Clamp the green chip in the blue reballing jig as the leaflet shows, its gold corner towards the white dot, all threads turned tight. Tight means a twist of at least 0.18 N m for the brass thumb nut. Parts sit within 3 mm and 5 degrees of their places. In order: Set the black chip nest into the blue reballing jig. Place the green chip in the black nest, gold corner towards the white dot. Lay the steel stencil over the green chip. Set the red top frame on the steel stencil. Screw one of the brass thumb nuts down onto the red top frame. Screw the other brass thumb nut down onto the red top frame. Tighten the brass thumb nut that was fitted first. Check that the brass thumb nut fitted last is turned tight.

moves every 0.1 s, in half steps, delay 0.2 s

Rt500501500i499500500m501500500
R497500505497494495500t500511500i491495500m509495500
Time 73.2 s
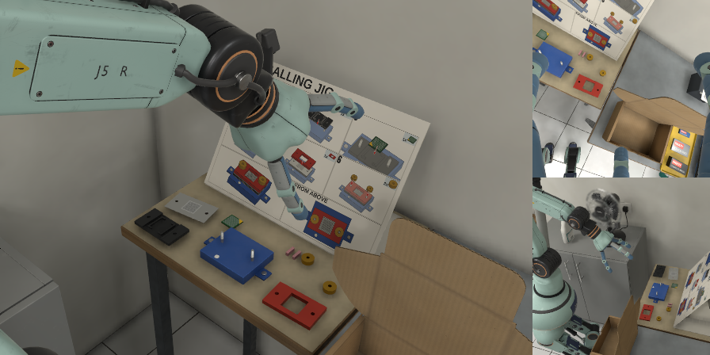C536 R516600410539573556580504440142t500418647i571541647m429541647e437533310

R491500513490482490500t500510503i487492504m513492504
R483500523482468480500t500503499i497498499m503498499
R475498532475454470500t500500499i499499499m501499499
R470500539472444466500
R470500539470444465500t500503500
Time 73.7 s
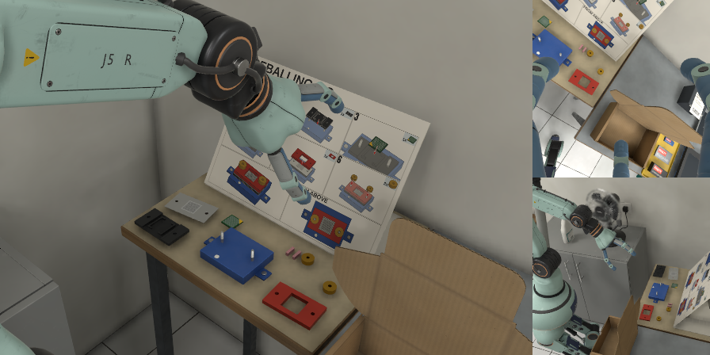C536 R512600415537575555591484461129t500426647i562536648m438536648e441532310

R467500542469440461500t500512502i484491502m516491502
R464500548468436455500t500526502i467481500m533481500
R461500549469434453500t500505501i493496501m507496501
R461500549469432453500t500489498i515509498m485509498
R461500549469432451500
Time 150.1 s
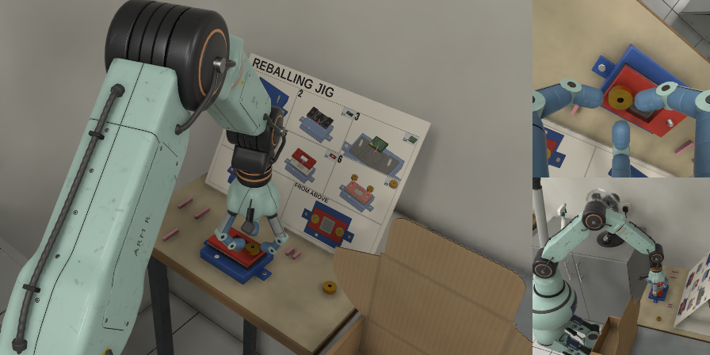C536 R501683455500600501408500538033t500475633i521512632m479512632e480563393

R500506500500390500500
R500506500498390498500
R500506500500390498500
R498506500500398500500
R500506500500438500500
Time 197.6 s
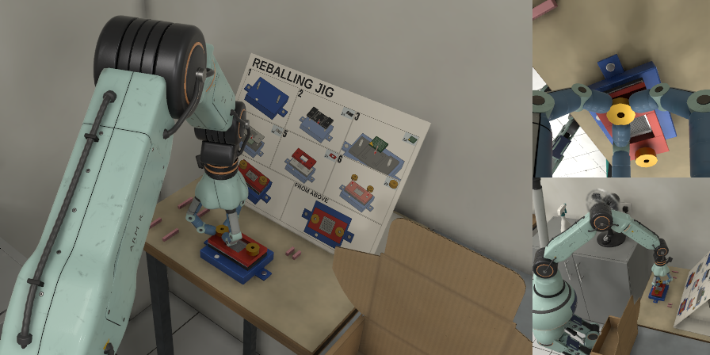C536 R486689467500600500597500477020t500482632i516508632m484509632e474570401

R500498500500602500500
R500498500500602500500
R500498500500602500500
R500498500500596500500
R500498500500558498500
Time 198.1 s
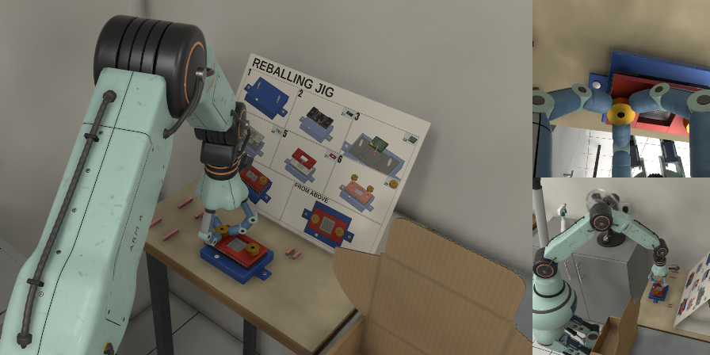C536 R486689467500600500535500406020t500482632i516508632m484509632e474570401

R500498500500520498500
R500498500500504500500
hold
Rt500503499i495498497m504496498
Rt500501499i498499499m501499499
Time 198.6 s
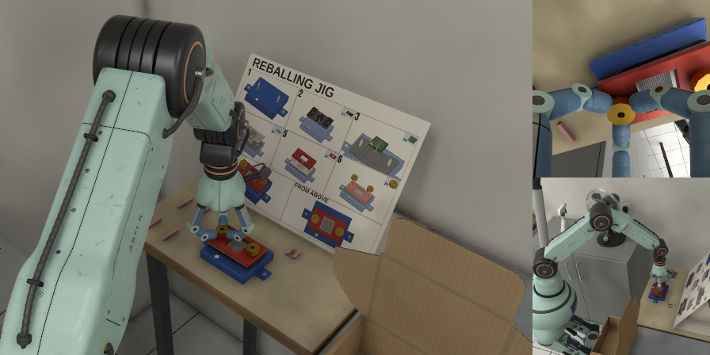C536 R486689467500600500499500400020t500482632i516508632m484509632e474570401

R500498500500492500500t500499500i501501500m499501500
R500496500500454500500t500497500i503502500m498502500
R500492500500412500500t500496500i504502500m497502500
R500494500498392500500
R500496500498390500500t500498500i502501500
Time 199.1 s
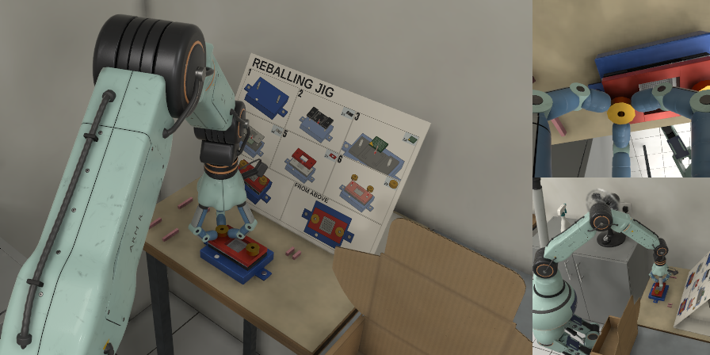C536 R486688467500600500533500406027t500479632i518510632m482511632e474569401

R500498500500392500500t500499500i501501500
R500500500500390500500t500499500i501501500m499500500
R500500500498388500500
R500500500498390500500i500501500
R500500500500390500500
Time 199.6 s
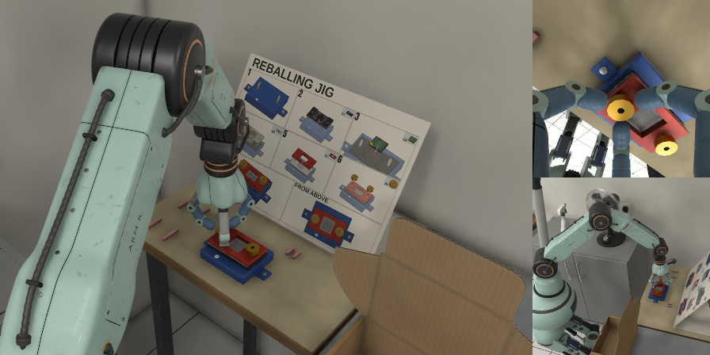C536 R486687467501600500599499483031t500477632i521511633m480512632e473569401

R500500500500390502500
R500500500498390500500
R502500500498390500500
R500500500498390500500
R500500500500388500500
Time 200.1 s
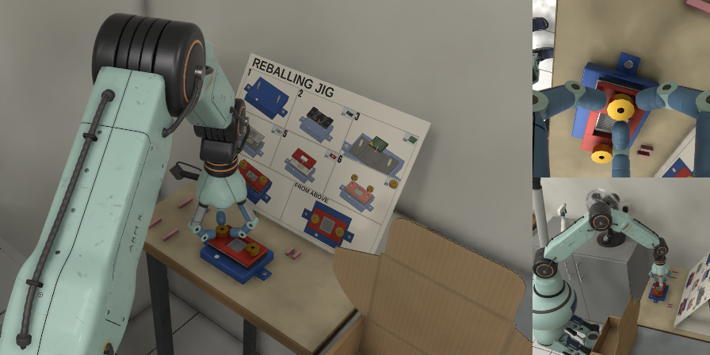C536 R486687467500600500564500577032t500476632i521512633m479512632e474569401

R500500500500388500500
R500500500498390500500
R500500500498390500500
R500500500500390500500
R500500500500390500500
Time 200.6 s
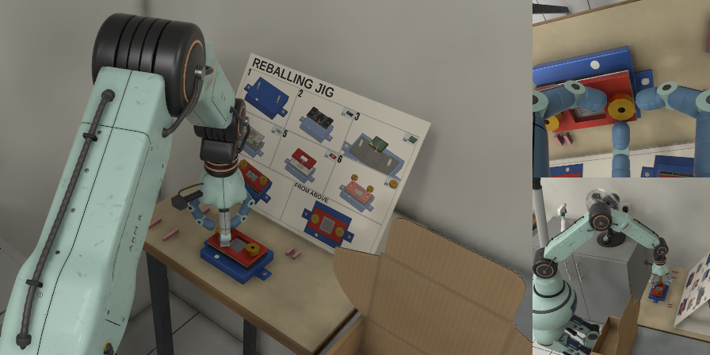C536 R486687467500600500464500593032t500476632i521512633m479512632e474569401

R500500500498390500500
R500500500498388500500
R500500500498388500500
R500500500500392500500
R500500500500392500500
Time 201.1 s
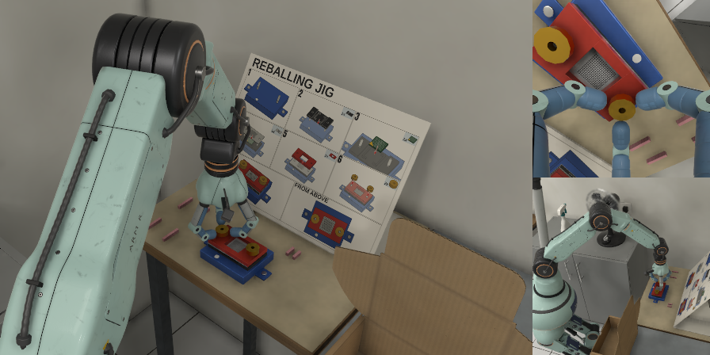C536 R486687467500600500401500514032t500476632i521512633m479512632e474569401

R500502500500388500500
R500504500498388500500
R500504500498390500500
R500506500500398500500
R500504500500438500500
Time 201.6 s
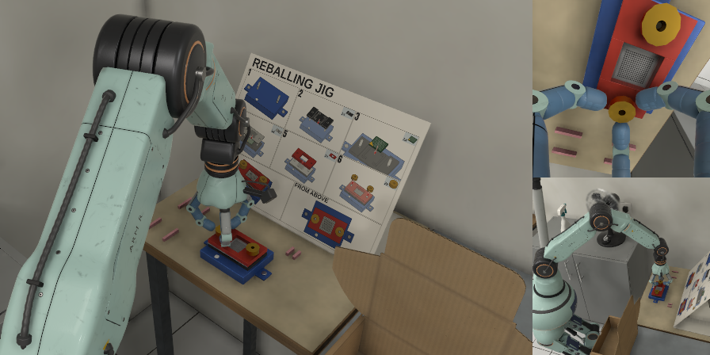C536 R486688467500600500439500421032t500476632i521512633m479512632e474570401

R500502500500480500500
hold
hold
Rt500505500i496497500m504498500
R498500498
Ri496498500m504498500
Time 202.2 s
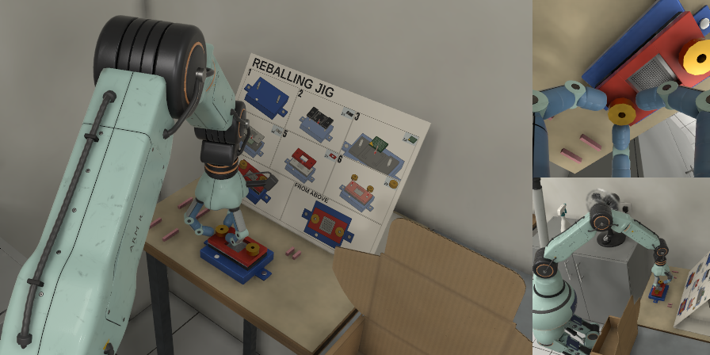C536 R486688467500600500463500407031t500477632i520512633m479512632e474570401

R500500500t500503500i495498500m504498500
Rt500498500i495498500m504498500
R500500500500508500500t500499500i499499499m501499499
R500500500500544500500t500502498i497498497m503498497
R500502502502582500500t500505497i494497495m506497495
